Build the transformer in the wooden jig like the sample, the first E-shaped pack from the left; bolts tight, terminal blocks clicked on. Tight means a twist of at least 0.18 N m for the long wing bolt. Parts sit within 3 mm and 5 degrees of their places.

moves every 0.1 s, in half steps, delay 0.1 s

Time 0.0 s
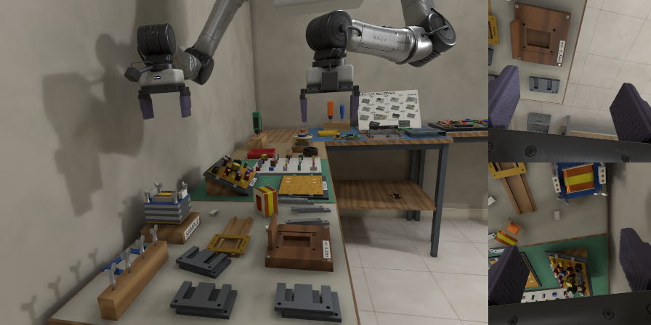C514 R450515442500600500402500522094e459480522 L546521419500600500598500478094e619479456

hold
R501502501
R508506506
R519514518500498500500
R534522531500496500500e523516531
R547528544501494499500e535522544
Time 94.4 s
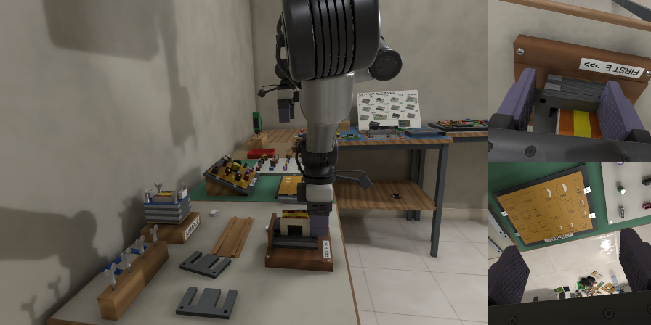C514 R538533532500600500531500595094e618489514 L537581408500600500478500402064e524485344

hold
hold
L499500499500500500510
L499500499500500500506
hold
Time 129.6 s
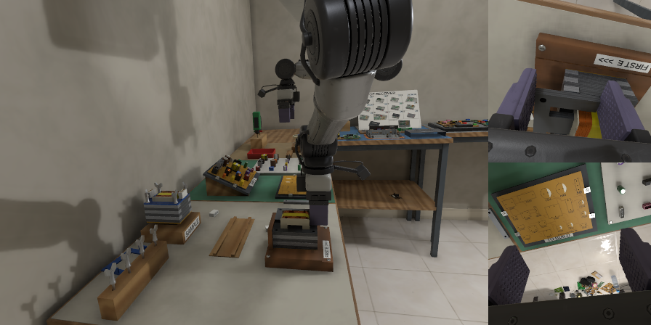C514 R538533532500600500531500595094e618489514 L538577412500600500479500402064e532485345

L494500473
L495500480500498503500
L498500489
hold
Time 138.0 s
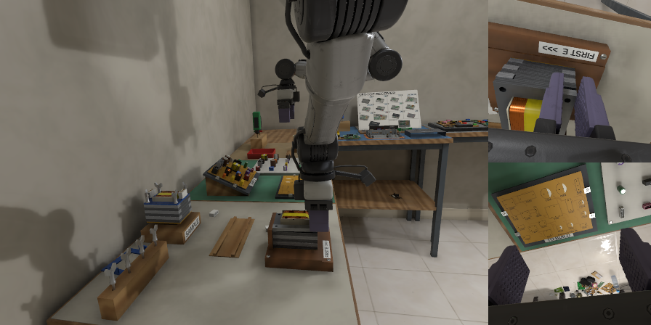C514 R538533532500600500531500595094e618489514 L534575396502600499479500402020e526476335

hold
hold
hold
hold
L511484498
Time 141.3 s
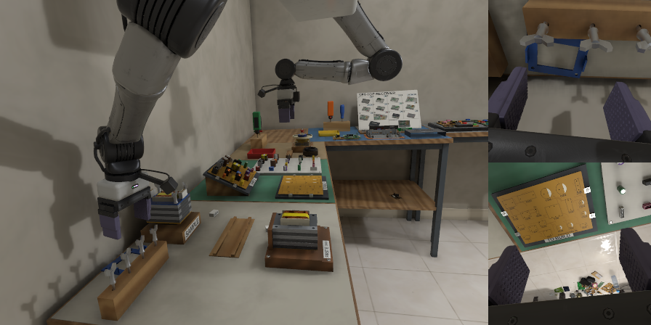C514 R538533532500600500531500595094e618489514 L433568397490599504463500407080e481473347

L468526480501498501460
L461540476500498503460
L467550482
L481556488501500501460
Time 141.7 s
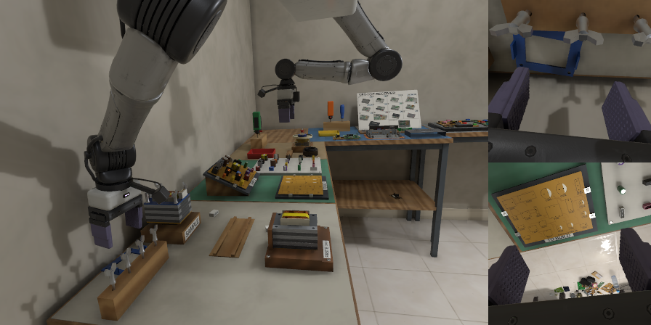C514 R538533532500600500531500595094e618489514 L428571395490599505463500407076e480475350

L493556496500500500460
L499552499499500501466
L500546500
L500536500
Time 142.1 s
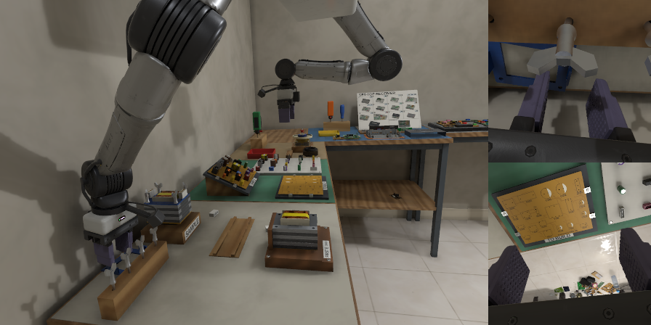C514 R538533532500600500531500595094e618489514 L425584393489599504463500407039e479482358

L500526500
L500520500
L500518500
L500512500
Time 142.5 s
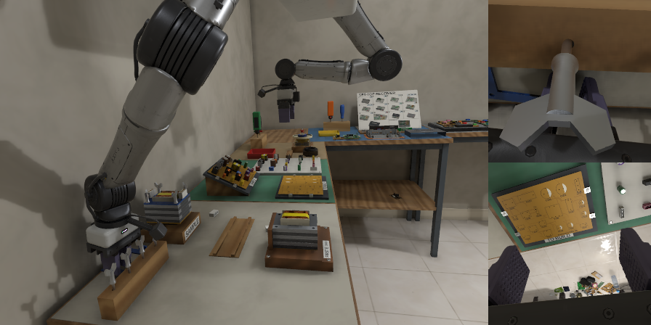C514 R538533532500600500531500595094e618489514 L425590393488599504463500407020e479485363

hold
hold
hold
L501500499500500500480
hold
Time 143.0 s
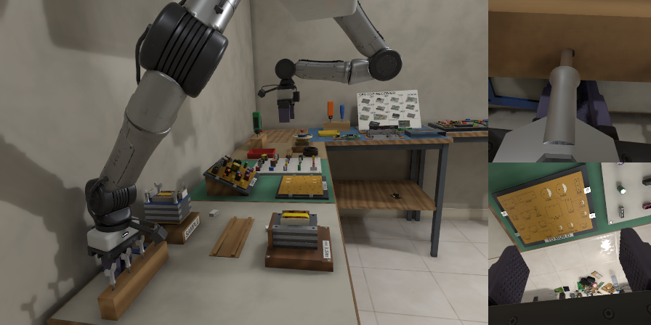C514 R538533532500600500531500595094e618489514 L425592393488599504463500407020e479486365

hold
hold
hold
hold
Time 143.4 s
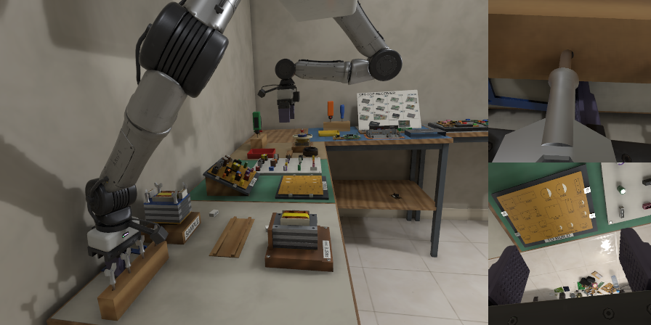C514 R538533532500600500531500595094e618489514 L425592393488599504463500407003e479486365

hold
hold
L500484500
L500464500
L500440497
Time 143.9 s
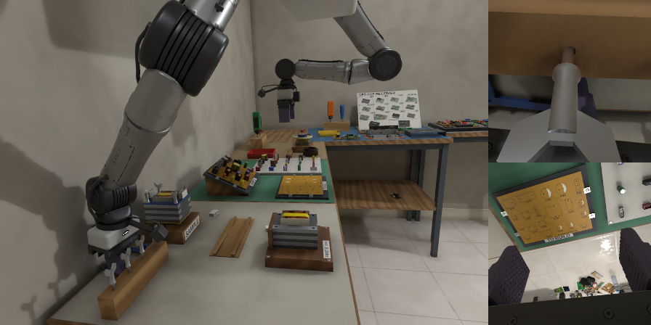C514 R538533532500600500531500595094e618489514 L425591393488599504463500407002e479485364

L500426497
L500418500e496452443
L500418500501500499500e493452449
L500430500
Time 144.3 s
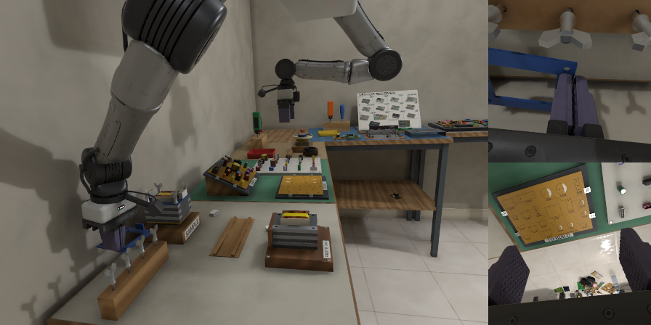C514 R538533532500600500531500595094e618489514 L425575393488599504463499407002e479478353

L500446500
L501470501
hold
hold
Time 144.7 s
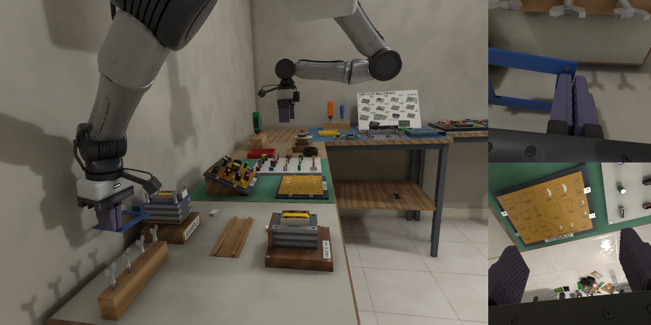C514 R538533532500600500531500595094e618490514 L425565393489599504463500407002e479471346

L500500500
L503500500
L523500504500510500500
L548500507500522500500
L576500511500536503500
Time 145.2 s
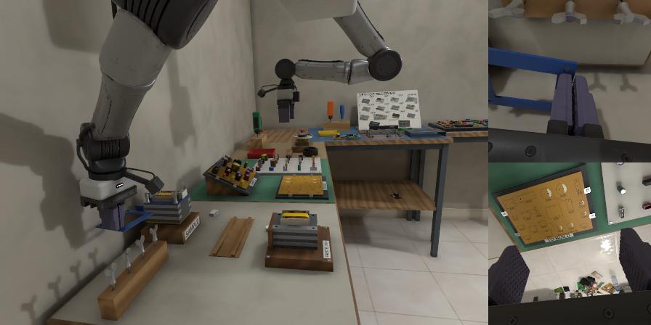C514 R538533532500600500531500595094e618490514 L427565393489599505461500408002e480471346

L593498512500544503500
L604498515500548503500
L607498515500550503500
L607500515500550503500
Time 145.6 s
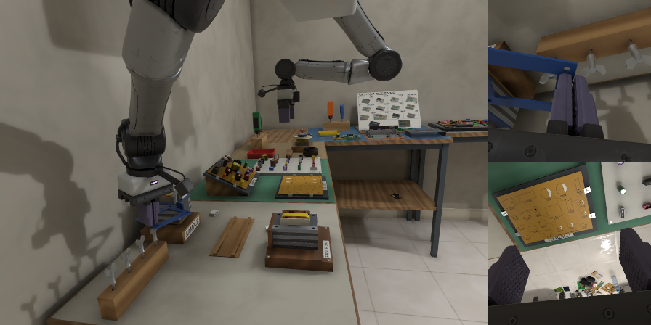C514 R538533532500600500531500595094e618490514 L444565396488599507437498423002e485468340

L606500517501550501500
L606500517501550501500
L607498515501550501500
L607498515501550501500
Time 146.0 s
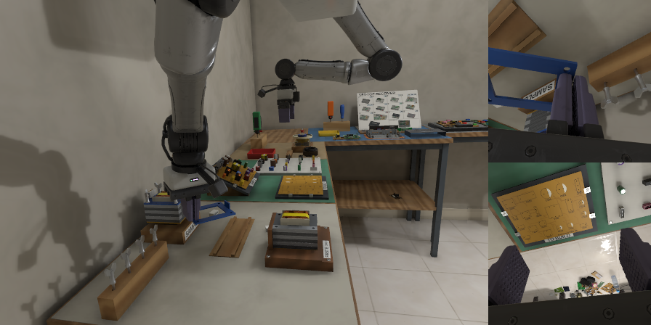C514 R538533532500600500531500595094e618490514 L466565399490599511413497450002e491466335

L607498515503548503500e519502494
L607500515503548503500
L607500515501550501500
L606500517501550501500
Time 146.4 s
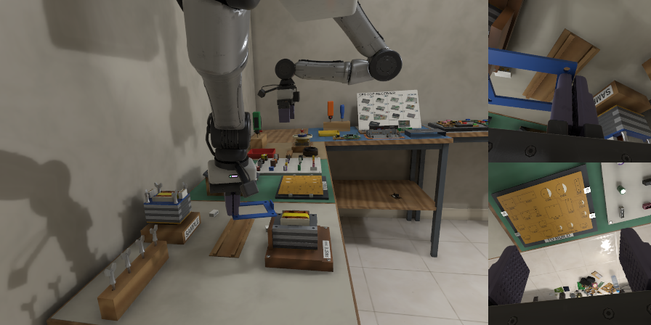C514 R538533532500600500531500595094e618490514 L491565403493598516401495487002e495466333

L600500516501546501500
L580502513503536500500
L556504508503526500500
L528502504500514500500
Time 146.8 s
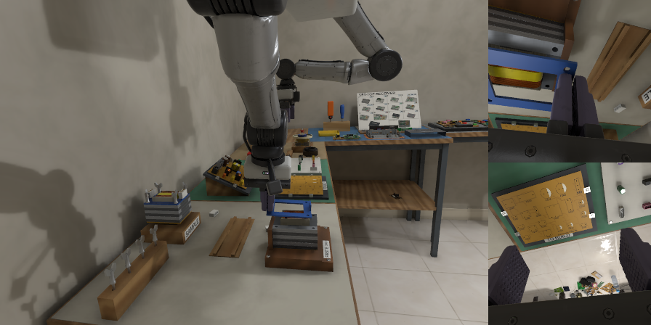C514 R538533532500600500531500595094e618490514 L510565406497598519402494517002e500469334

L511500500
hold
hold
L499512501501500499500
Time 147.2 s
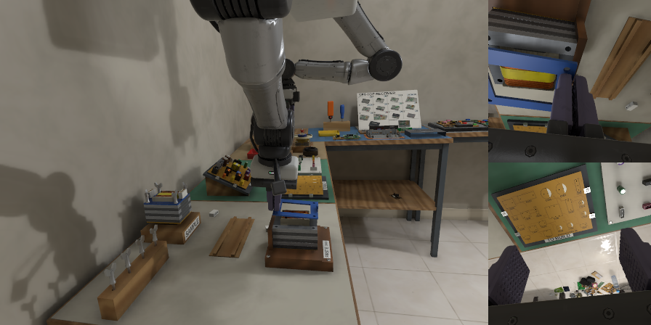C514 R538533532500600500531500595094e618490514 L512565406498598519402494521002e501470334

L497522503
L497518506
L497508503497500497500
L497506503493500496500
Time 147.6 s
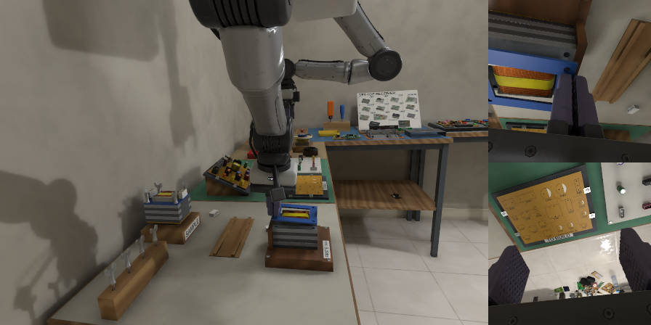C514 R538533532500600500531500595094e618490514 L512569407498598519402494521002e501471335

L500510503490500493500
L500514503492500494500
L501516499493500496500
L500516497
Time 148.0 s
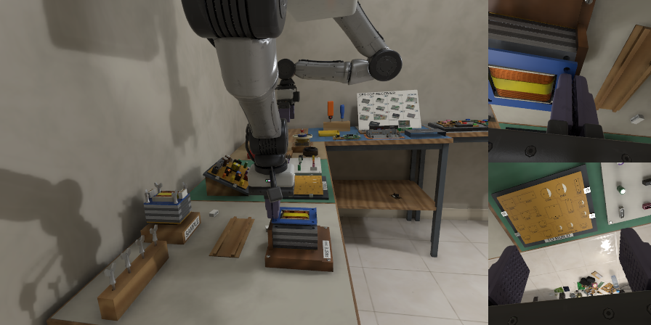C514 R538533532500600500531500595094e618490514 L512571407502599514402499522002e500474338

L501514499
L500510500
hold
hold
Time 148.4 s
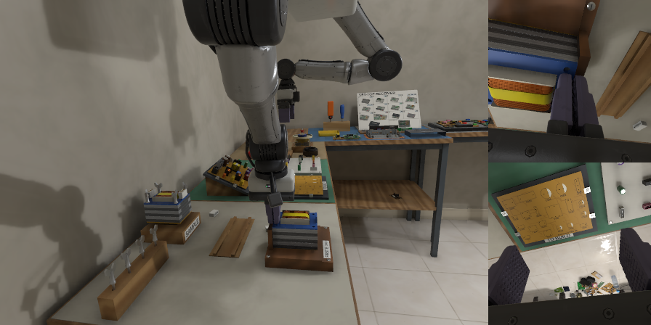C514 R538533532500600500531500595094e618490514 L512574407503599512402500522002e500475339

L500500500500500500510
L500500500500500500506
hold
hold
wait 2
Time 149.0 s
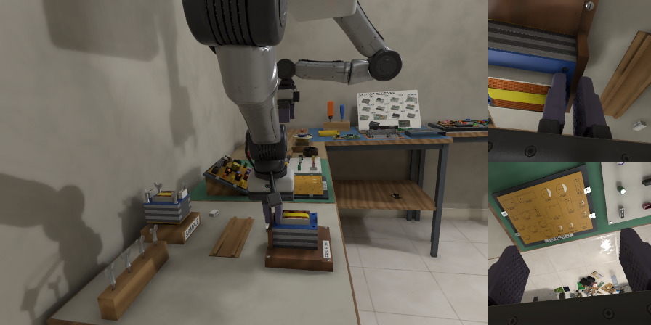C514 R538533532500600500531500595094e618490514 L511574407503599512402500522012e500476339

hold
hold
L499482499
L494466500500500500530
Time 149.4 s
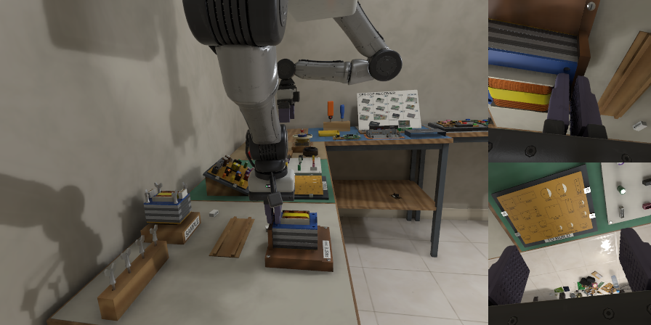C514 R538533532500600500531500595094e618490514 L512573407503599512402500522007e500476339

L473468498497500500500
L446480498
L418490497496500501500
L400492495496500501500
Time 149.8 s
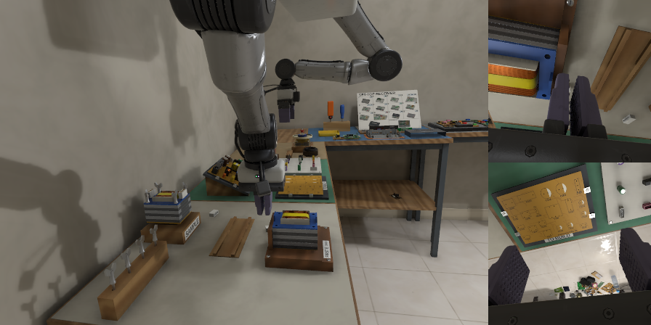C514 R538533532500600500531500595094e618490514 L507568406503599511402501522007e497472337

L391494495494500503500e447480511
L390494493494500503500
L390496493493500501500
L390496493494500500500
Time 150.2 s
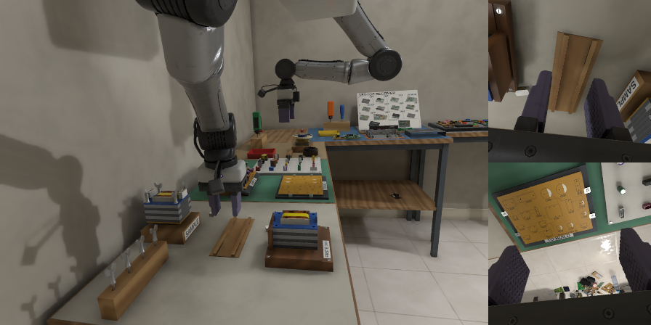C514 R538533532500600500531500595094e618489514 L483566405502600507402500522037e487468339

L390494493496500501500
L391494492494500503500
L393494493494500503500
L395494496494500503500
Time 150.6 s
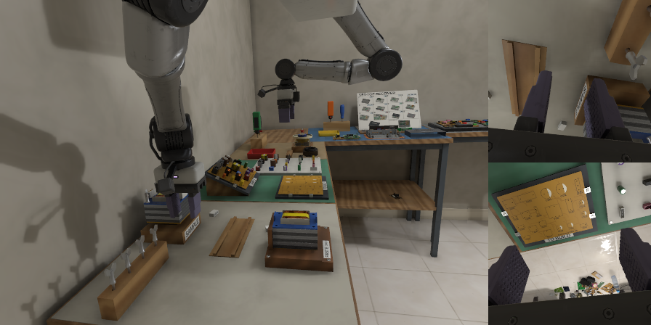C514 R538533532500600500531500595094e618489514 L460565403501600503402500522037e479466342

L415494497496500501500
L438496498
L466498496
L487500498499500501500
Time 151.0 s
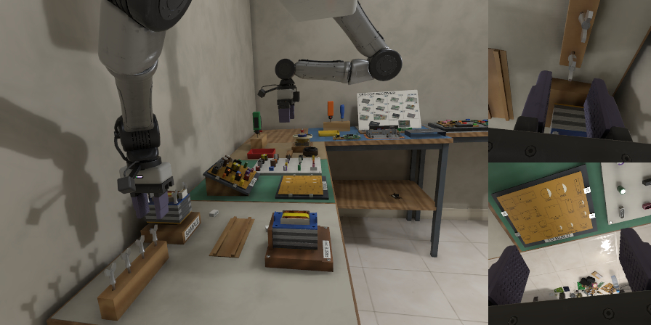C514 R538533532500600500531500595094e618489514 L444564402500600501402500522037e473465346

hold
hold
hold
hold
L501520499500500500482
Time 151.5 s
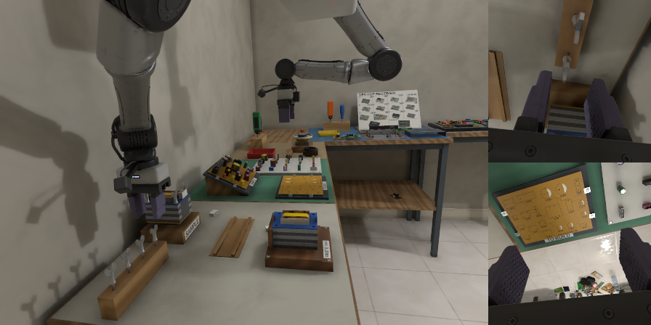C514 R538533532500600500531500595094e618489514 L443564402500600500402500522037e472465347

L501540499
L504550499
L501544499
L501528499
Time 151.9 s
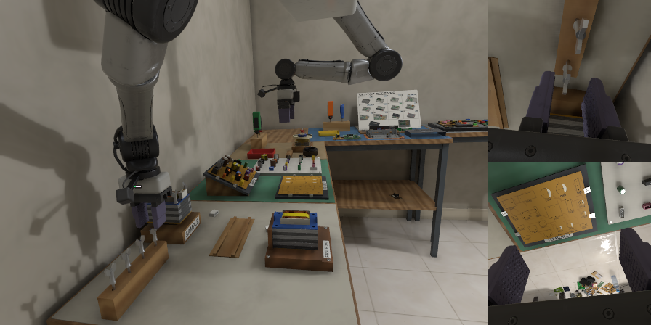C514 R538533532500600500531500595094e618489514 L444571402500600500402500522027e473469350

hold
hold
L499500499500500500482
hold
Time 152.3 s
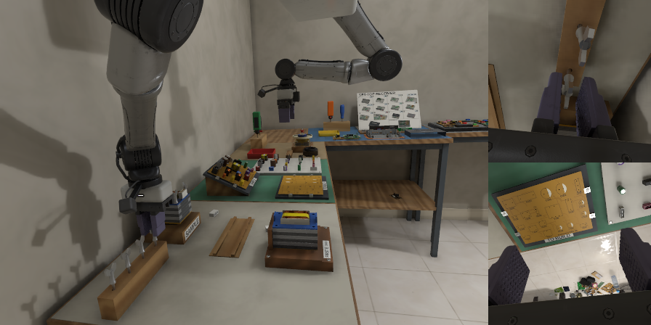C514 R538533532500600500531500595094e618489514 L444574402500600500402500522019e473471351

hold
hold
hold
hold
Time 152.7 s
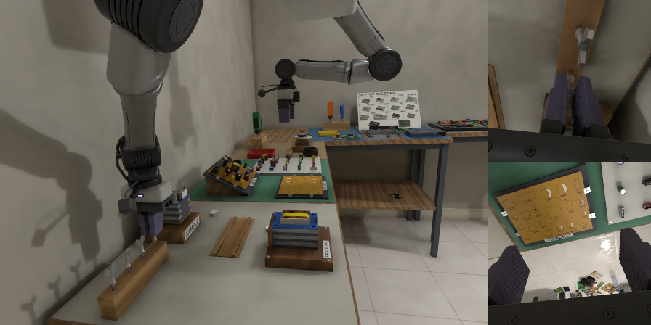C514 R538533532500600500531500595094e618489514 L444575402500600500402500522008e473471351

hold
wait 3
L500478500
L500454500
L501440499
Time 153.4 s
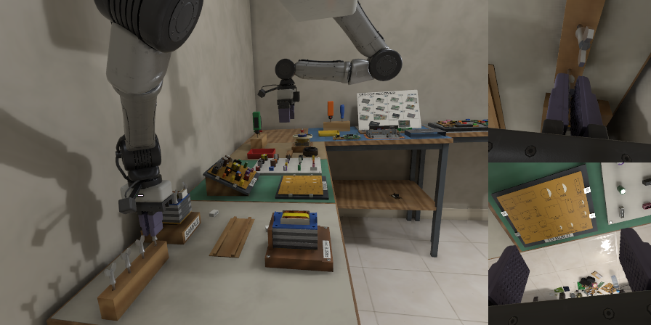C514 R538533532500600500531500595094e618489514 L444573402500600500402500522007e473470351

L510442499500496500500
L538456500499482499500
L569470498500466497500
L596480498501454499500
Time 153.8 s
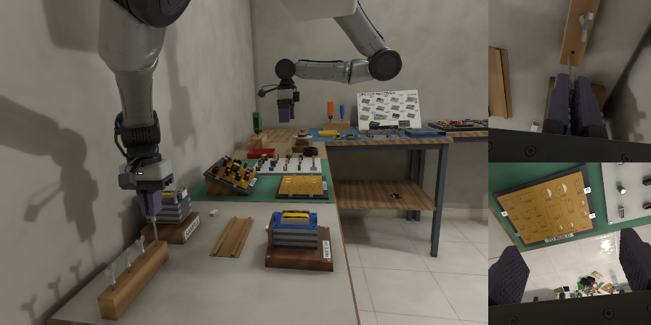C514 R538533532500600500531500595094e618489514 L446562402500600500401500517007e474464344

L611482496501446499500
L616482499501444499500e542494469
L616482499501444499500
L613482498501444499500
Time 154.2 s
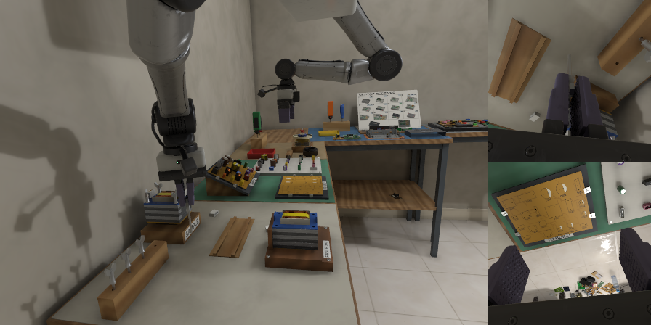C514 R538533532500600500531500595094e618489514 L468558401500600501402501481007e483463337

L615482497501442499500
L615482497500444500500
L612482497500446500500
L602486498501450499500
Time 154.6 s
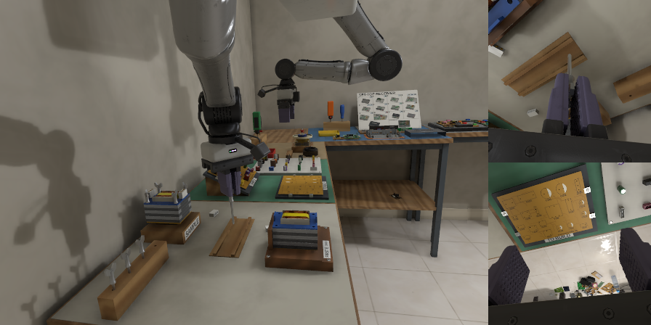C514 R538533532500600500531500595094e618489514 L492554401500600502417501444007e493463332

L588492498501456499500
L565510500500466500500
L544524500500478500500
L523522501
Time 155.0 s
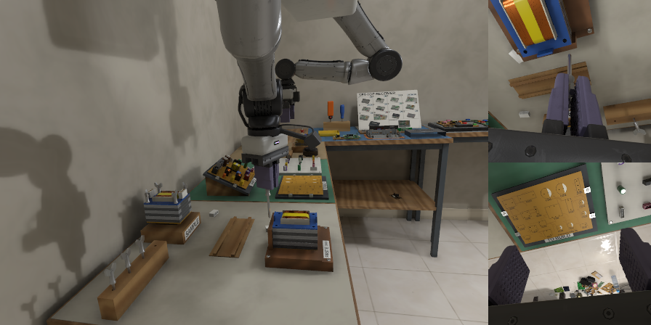C514 R538533532500600500531500595094e618489514 L510552401500600502438501422007e503465330

L507508499500496500500
hold
hold
L499506501499500501500
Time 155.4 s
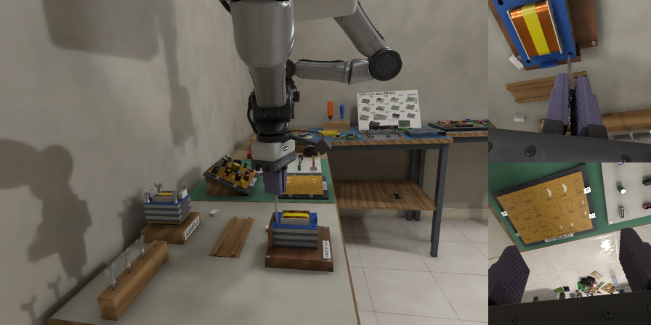C514 R538533532500600500531500595094e618489514 L513555401500600502442501418007e505466330

L497510503497500503500
L497512503
L499510501
L499508499
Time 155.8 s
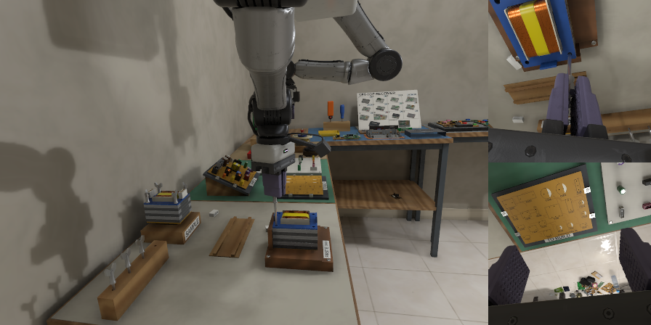C514 R538533532500600500531500595094e618489514 L512557401498600501442500418007e506468331

hold
hold
hold
L500514500
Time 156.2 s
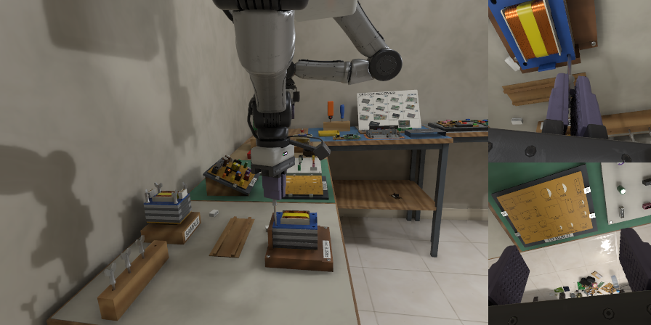C514 R538533532500600500531500595094e618489514 L512558401498600501442500418007e506468332

L500530500e498514510
L501538501e499518514
L500538500
L501534499
